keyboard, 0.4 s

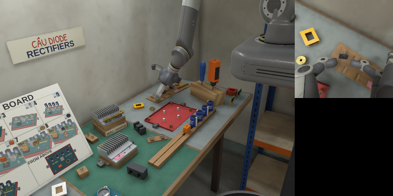R 22 536 1130, -45 85 27, 31 -14 94, 35, tips 0 -30 158, 30 125 157, 0 28 160, -30 124 158. Base. Camera 570, -3 44 90, 100 7 0

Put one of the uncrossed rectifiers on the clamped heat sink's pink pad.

> a9 f11 w4 k3 l4 x1
